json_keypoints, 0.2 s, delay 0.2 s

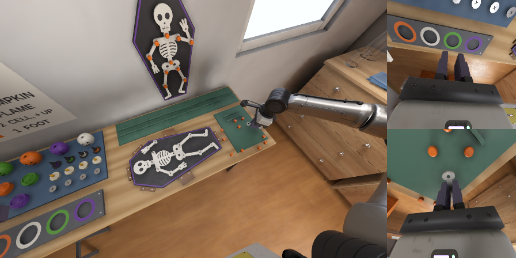R 438 -416 43, 5 6 -100, 79 -61 0, 9. L 357 481 179, 0 0 -100, 9 -100 0, 18. Camera 222 -22 584, 46 -16 -87, -32 -95 0
{"right": {"points": [432.9, -422.9, 162.3, 426.9, -407.5, 42.5, 449.8, -425.0, 42.6]}, "left": {"points": [357.6, 480.8, 298.6, 359.3, 461.8, 178.6, 355.7, 499.5, 178.6]}}

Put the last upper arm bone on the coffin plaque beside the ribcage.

{"right": {"points": [444.4, -313.9, 182.7, 444.4, -300.9, 63.0, 456.5, -316.8, 62.9]}, "left": {"points": [357.9, 481.0, 298.8, 359.6, 462.1, 178.9, 356.0, 499.7, 178.8]}}
